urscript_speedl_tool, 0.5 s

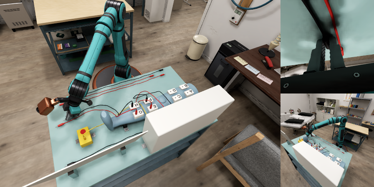R -365 785 415, -42 87 -26, 54 1 -84, 10. Base. Camera 1651, 5 79 61, 100 -7 0

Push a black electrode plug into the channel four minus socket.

speedl(in_tool([0.027, 0.032, -0.121, -0.15, -0.01, -0.23]), a=5)
rq_move(255)
set_base([0.000, 0.000, 0.000])
